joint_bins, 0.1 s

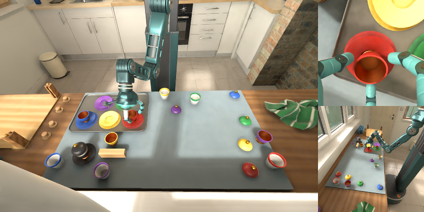R joints 24 25 109 11 -95 167, 504 -163 65, 0 0 -100, -99 10 0, 65, tips 0 -41 152, 35 20 153, -36 21 153. Torso joints 621. Base. Camera 947 -1 628, -66 -3 -75, -1 100 -4

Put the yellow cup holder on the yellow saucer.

129 134 126 128 128 130 112 128 128 128 128 128 128 128 128 128 128 128 128 128
